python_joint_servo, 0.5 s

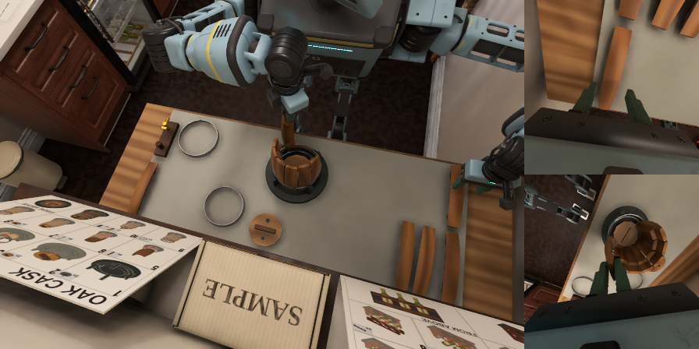R joints 142 19 -81 102 -64 101 -44, 403 -38 295, 0 -1 -100, 75 66 -1, 13. L joints 106 85 -75 110 -90 93 25, 414 481 102, 0 0 -100, 0 -100 0, 51. Torso joints 388. Base. Camera 790 72 929, -31 -19 -93, -27 96 -11
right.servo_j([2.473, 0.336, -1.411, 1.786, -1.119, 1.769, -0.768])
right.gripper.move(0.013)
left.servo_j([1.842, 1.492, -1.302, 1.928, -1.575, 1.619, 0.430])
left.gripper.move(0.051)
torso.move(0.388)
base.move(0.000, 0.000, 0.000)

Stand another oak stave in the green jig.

right.servo_j([2.479, 0.410, -1.419, 1.811, -1.116, 1.787, -1.132])
right.gripper.move(0.000)
left.servo_j([1.845, 1.487, -1.301, 1.921, -1.575, 1.630, 0.428])
torso.move(0.387)
